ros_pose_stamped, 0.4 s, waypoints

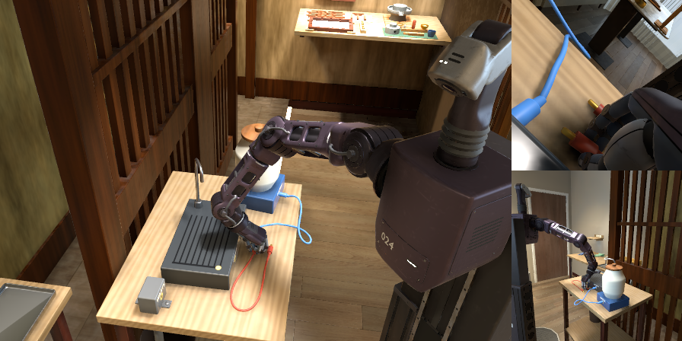R 154 -486 12, 2 -6 -100, -88 48 -4, 8, tips 13 30 104, 20 51 105, 5 50 105, -8 34 53, -18 33 48. Base. Camera 618 392 980, -38 -73 -57, -89 45 2
pose: {position: {x: 0.1540, y: -0.4861, z: 0.0124}, orientation: {x: 0.511, y: -0.859, z: 0.030, w: 0.006}}
gripper: {position: 0.0085}
thumb: {thumb_x: 0.0130, thumb_y: 0.0295, thumb_z: 0.1039}
index: {index_x: 0.0201, index_y: 0.0515, index_z: 0.1052}
middle: {middle_x: 0.0045, middle_y: 0.0497, middle_z: 0.1045}
ring: {ring_x: -0.0084, ring_y: 0.0339, ring_z: 0.0530}
little: {little_x: -0.0178, little_y: 0.0330, little_z: 0.0484}
base: {forward: 0.0000, left: 0.0000, turn_left: 0.000}

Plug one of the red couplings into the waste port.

pose: {position: {x: 0.1548, y: -0.4815, z: 0.0329}, orientation: {x: 0.520, y: -0.853, z: 0.030, w: 0.006}}
gripper: {position: 0.0000}
thumb: {thumb_x: 0.0141, thumb_y: 0.0427, thumb_z: 0.0988}
index: {index_x: 0.0181, index_y: 0.0426, index_z: 0.1021}
middle: {middle_x: 0.0044, middle_y: 0.0427, middle_z: 0.1014}
ring: {ring_x: -0.0083, ring_y: 0.0339, ring_z: 0.0501}
little: {little_x: -0.0174, little_y: 0.0331, little_z: 0.0453}
